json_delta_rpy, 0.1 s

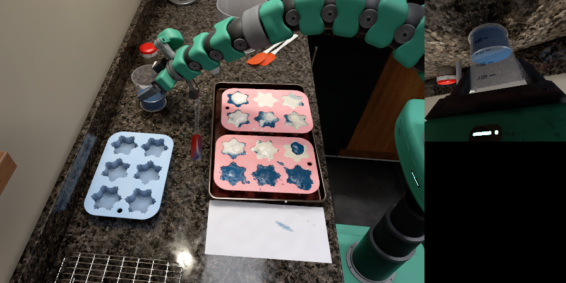R 872 -166 977, 73 -16 -67, 23 97 1, 92. Camera 610 618 1656, 6 -65 -76, -100 -10 0

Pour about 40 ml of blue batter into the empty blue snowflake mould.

{"arm": {"position": {"x": -0.8, "y": 1.2, "z": 3.9}, "grip": 0.75}}
